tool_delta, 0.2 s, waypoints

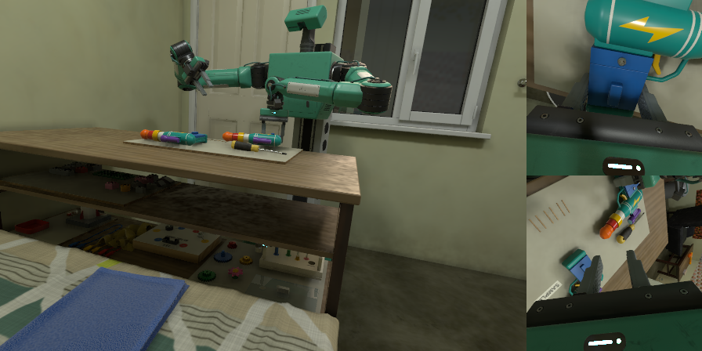R -234 -60 1208, 60 70 -37, 60 -71 -37, 35. L 47 119 1173, 1 100 1, -99 1 13, 64. Camera 921, 2 23 97, 100 -8 0

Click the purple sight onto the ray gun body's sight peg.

R500500500500500500500 L500500501500500500490
